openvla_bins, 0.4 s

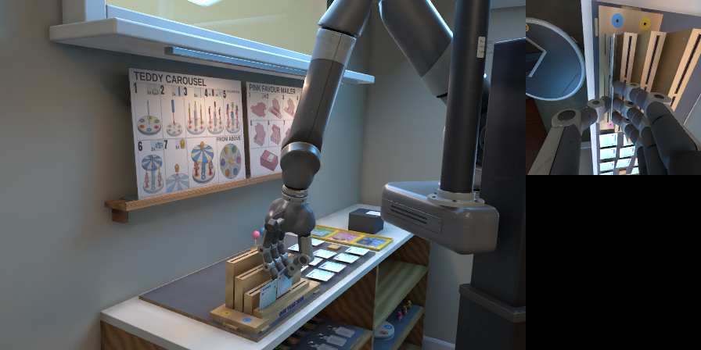R 52 219 1056, -11 95 29, -83 -25 51, 0, tips 0 -14 175, 30 6 178, 0 6 178, -30 6 178. Base. Camera 478, 3 -99 -14

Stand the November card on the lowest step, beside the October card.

127 131 127 133 127 126 0 128 128 128 128 128 128 128 128 128 128 128 128 128 128 128
